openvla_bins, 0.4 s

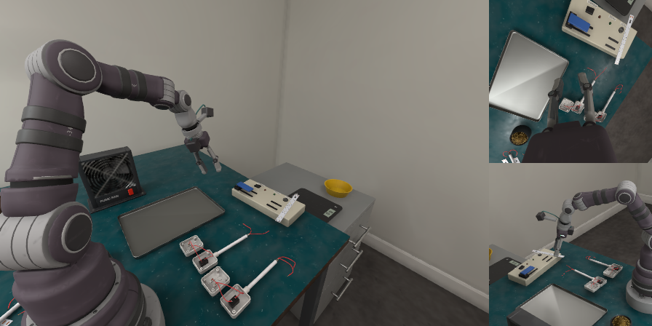R -92 11 534, 24 74 63, 97 -15 -20, 28. Camera 419, 0 -90 -43

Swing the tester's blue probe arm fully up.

152 142 155 130 100 78 76
